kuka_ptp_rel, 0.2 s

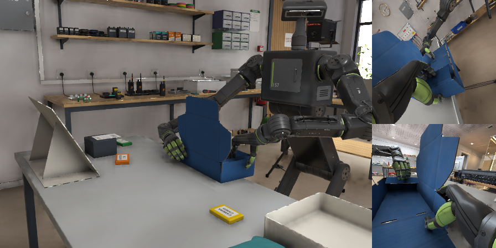R joints 41 25 -37 44 125 -67 -67, 549 -129 808, -13 74 -66, 64 58 51, 55, tips 18 14 121, 21 84 125, 4 84 125, -12 85 122, -28 87 109. L joints 45 42 -54 86 106 -58 -66, 479 115 849, 5 -30 -95, -9 95 -31, 55, tips 15 -11 124, 21 -81 125, 4 -83 125, -13 -82 122, -28 -83 109. Torso joints 420. Base. Camera 1286 893 1202, -57 -80 -20, -81 58 1

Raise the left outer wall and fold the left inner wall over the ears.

R: GRIP(65.2)
L: PTP_REL {A1 3.41, A2 -3.83, A3 -0.99, A4 -6.73, A5 1.34, A6 -7.44, A7 -5.25}
L: GRIP(49.0)
L: SET_thumb({thumb_x 0.0, thumb_y -4.1, thumb_z 0.0})
L: SET_index({index_x 0.0, index_y 1.4, index_z 0.0})
L: SET_middle({middle_x -0.1, middle_y 3.6, middle_z 0.0})
L: SET_ring({ring_x 0.0, ring_y 1.5, ring_z 0.0})
L: SET_little({little_x 0.0, little_y 1.5, little_z 0.0})
